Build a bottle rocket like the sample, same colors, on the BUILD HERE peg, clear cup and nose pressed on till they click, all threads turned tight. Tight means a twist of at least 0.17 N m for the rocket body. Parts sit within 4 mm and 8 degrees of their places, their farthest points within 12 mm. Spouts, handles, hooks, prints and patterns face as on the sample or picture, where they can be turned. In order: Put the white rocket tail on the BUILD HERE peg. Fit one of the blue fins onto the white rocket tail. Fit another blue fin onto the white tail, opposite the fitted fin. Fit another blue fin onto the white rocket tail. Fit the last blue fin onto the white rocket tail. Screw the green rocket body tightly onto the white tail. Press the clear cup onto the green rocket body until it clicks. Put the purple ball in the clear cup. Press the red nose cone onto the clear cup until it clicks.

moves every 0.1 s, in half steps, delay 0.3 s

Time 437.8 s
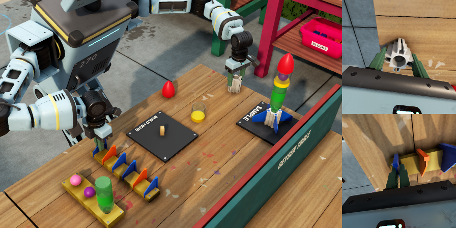C542 R437772499500600500574500432003e367705468 L575771603500600500419500441058e536705668

L499464499500500500497
L493440493500500500497e498474504
L482422484500502500497e500464497
L464426463500508500497e502468485
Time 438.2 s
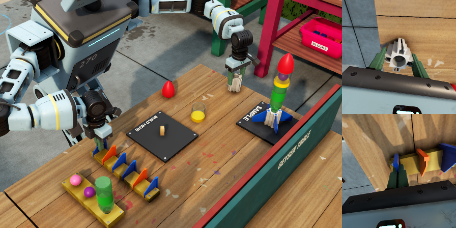C542 R437772499500600500574500432002e367705468 L575768603500600500419500441058e536704668

L446442441500512500497e504478472
Re501496499 L437466430500514500497e505484458
L431484424500514500497e507492451
L429496422500514500497e506494444
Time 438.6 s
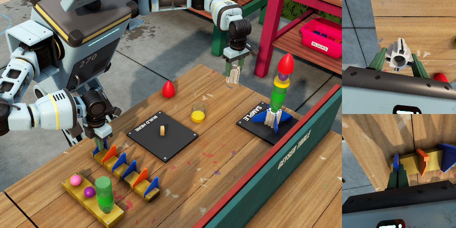C542 R437772499500600500574500432002e367705468 L569753597500600500417500444058e536698667

L426500421501516501497e503494441
L429498422500516500497e500492438
L429500422499514501497
L429500422499514501497
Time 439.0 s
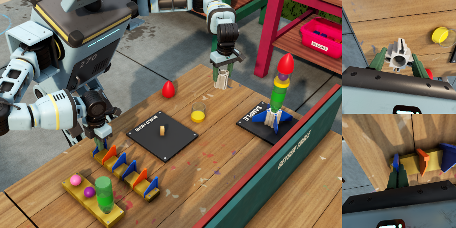C542 R437772499500600500574500432002e367704468 L552750578500600500411500455058e537695653

L427498420500516500497
L427496420500516500497
L427498423500514500497e481492420
L427498423500514500500e476488420
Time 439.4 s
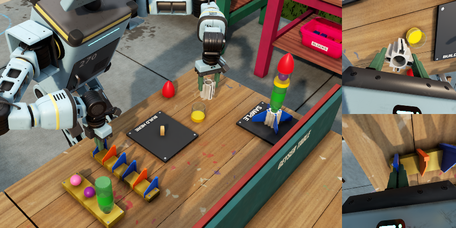C542 R437772499500600500574500432002e367704468 L538750563500600500407500464058e537695642

L429498422500516500500
L429498422500516500500
L429498422500516500500
L429496422497516500500
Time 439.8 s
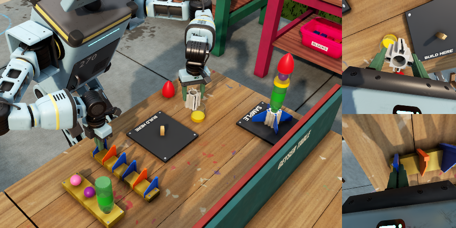C542 R437772499500600500574500432002e367704468 L520749543500600500403500477058e530694619

L427500423497514500500e449498422
L433504426500514500500e441496424
L441506435500512500500
L462518459499508499500
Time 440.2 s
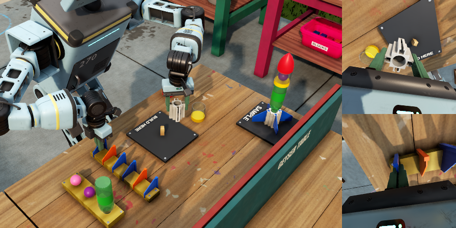C542 R437772499500600500574500432002e367704468 L506749528500600500401500487058e523694605

L484528482
L496520496
L499506499499500501497
L500500500
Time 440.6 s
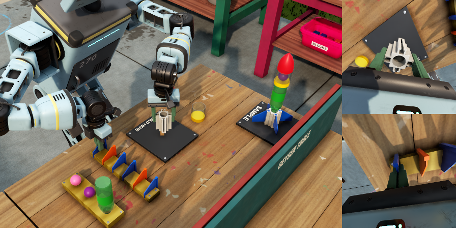C542 R437772498500600500574500432002e367705468 L495753516500600500400500495058e512696591

hold
hold
hold
L499502511
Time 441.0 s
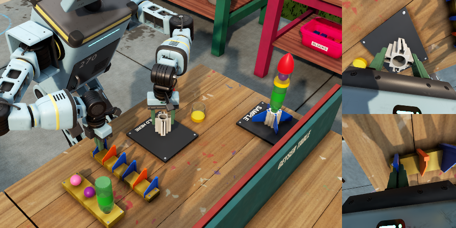C542 R437772499500600500574500432002e367705468 L495754516500600499400500495058e512697591

L499504523
L498506534500502500497
L497508538497502500497
L497512532497500500497
L499516520500500500497
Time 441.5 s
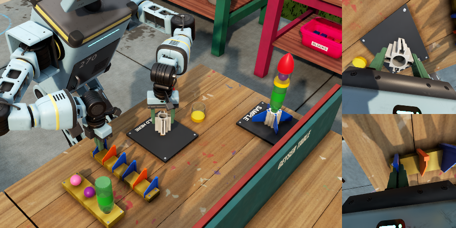C542 R437772499500600500574500432002e367705468 L495754519500600499400500495058e515697595

L500518508500500500497
L499520501
L500530500e500510500
L500540500e499514499
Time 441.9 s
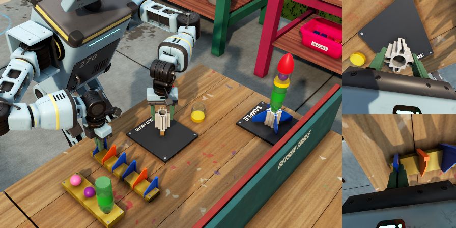C542 R437772499500600500574500432002e367705468 L494757525500600498400500496058e519698599

L501542499
L501536499
L500522497
hold
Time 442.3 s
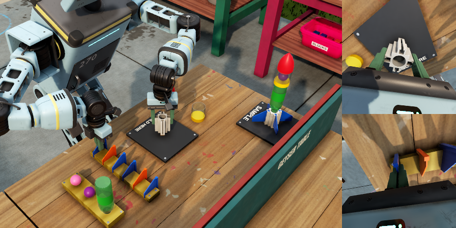C542 R437772499500600500574500432002e367704468 L494763525500600498400500496058e519701599

hold
L500504500500500500515
hold
hold
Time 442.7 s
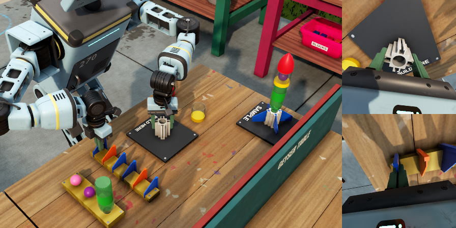C542 R437772499500600500574500432002e367704468 L494768525500600499400500496058e519704598

hold
R500490500 L500488500
R500472500 L500472500
R501446501 L501446501499498501500
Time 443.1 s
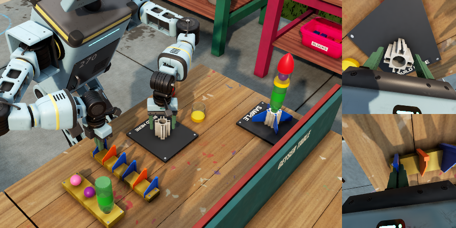C542 R437772499500600500574500432002e367704468 L494768525500600499400500496073e519704598

R504420502500498500500 L505422506500496500500
R522408504500492500500 L524424521500480500497e515450522
R550412511499480501500 L553450549500454500500e536464554
R577434519499470501500e591462499 L577478567500436500500e546482574
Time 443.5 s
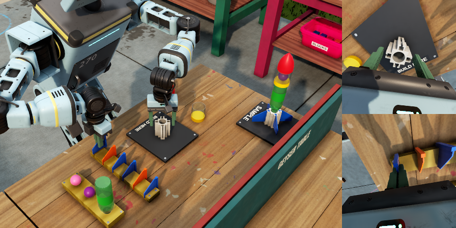C542 R437765499500600500574500432002e367702468 L494762525500600498400500495073e519701599

R598462525501462501500e607470505 L586494574501430501500
R609484525500458500500 L584498575501430501500
R609494525500458500500 L581502575501430501500
R611496527500458500500 L584500575501428501500
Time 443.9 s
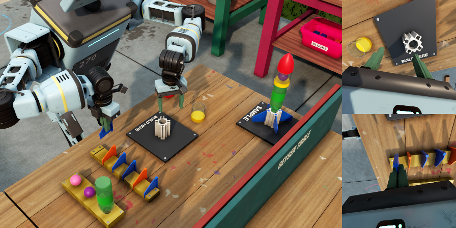C542 R447747501500600500582500443002e378695467 L505750534501600498406500465070e526693609

R611498527501456499500 L584500575501428501500e523500582
R608500526500458497500 L583500573500430500500e517498579
R604502525499460499500 L583500573500430500500e512494576
R580512519499468499500 L581500572501430501500
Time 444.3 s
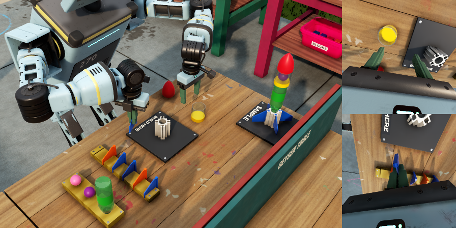C542 R475744508499600500597501477002e409693474 L526750553501600500444500417070e535694632

R546526509500482497500 L579500569499434501500
R518530502 L564502558500446500500
R504514499500498500500 L546498539500460500500
L527500521500476500500
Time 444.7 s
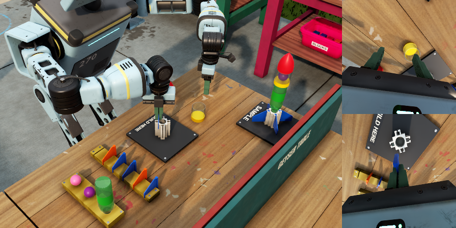C542 R493745513499600500600501502002e423693481 L542750567500600500488500401070e537693644

L512500511
hold
hold
R500500500
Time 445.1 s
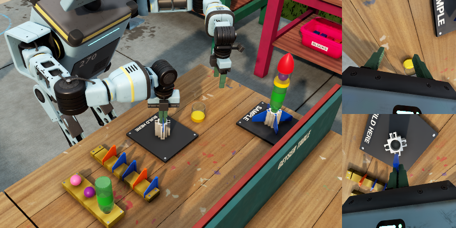C542 R495749513499600500600501505002e425695482 L553750577500600499520500402070e537694653

R500506500
R500514497499502499500
R500518497
R499518499500502500500
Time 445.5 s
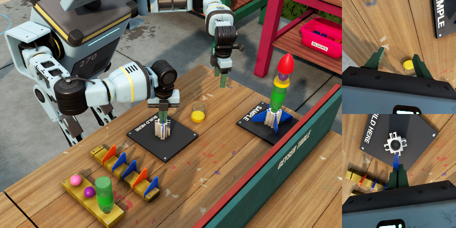C542 R495749513500600500600500505002e425695482 L553750577500600500520500402070e537694653

R500520500
R500524500
R500534500
R500550500
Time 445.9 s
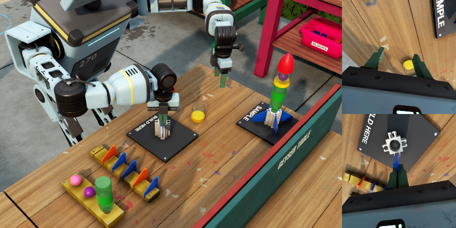C542 R495753512500600500600500503002e425697482 L553750577500600500520500402070e537694653

R500558500 L500502500
R500556500
R500546500500500500500
R500532500
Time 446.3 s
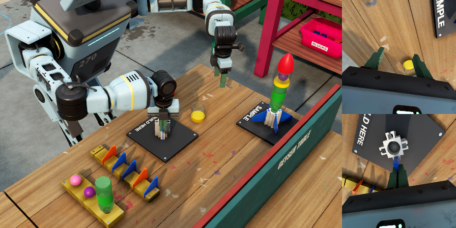C542 R495761512500600500600500503002e425700482 L553750577500600500520500402070e537694653

R500516500
R500504500
R500502500
hold
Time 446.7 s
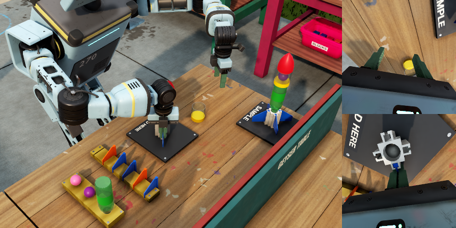C542 R495768512500600500600500504002e425705482 L553750577500600500520500402070e537695653

R500500500
hold
hold
R500500500500500500520
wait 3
R500492500
R500476500
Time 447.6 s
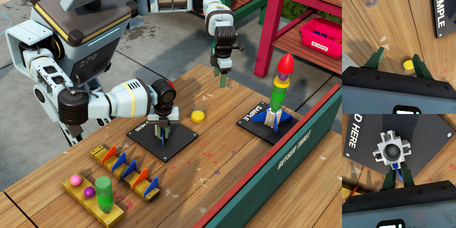C542 R495768512500600500600500504022e425705482 L553750577500600500520500402070e537694653

R499452499
R496428496500502500500
R475432482500514500500
R447462456500530500500e441476465
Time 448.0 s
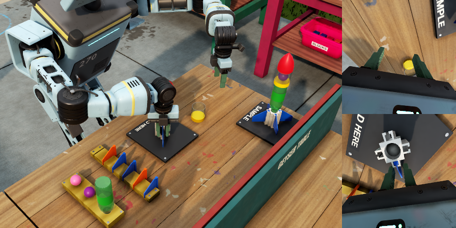C542 R495765512500600500600500503022e425704482 L553750577500600500520500402070e537694653

R425490438500542500500e420488456 Le500496497
R418506434500546500500e411498459
R418508434500546500500
R420512435500546503500
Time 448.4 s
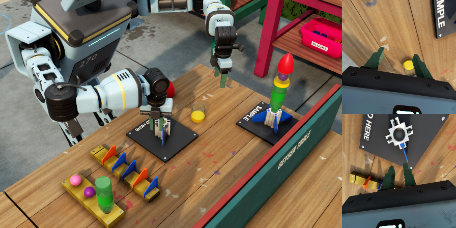C542 R485754504500600500599500483022e413697475 L553751577500600500520500402070e537695653

R422512435500546503500
R426512440500542500500
R437510449500536500500
R456506464501526501500
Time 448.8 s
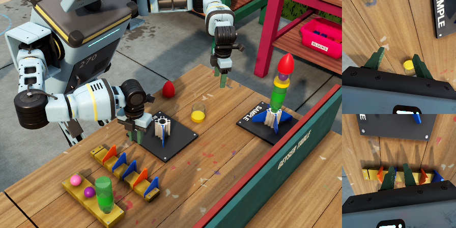C542 R469755491500600500589500454022e398698470 L553750577500600500520500402070e537694653

R474502480501514501500
R490502492
hold
R500500500499500501500
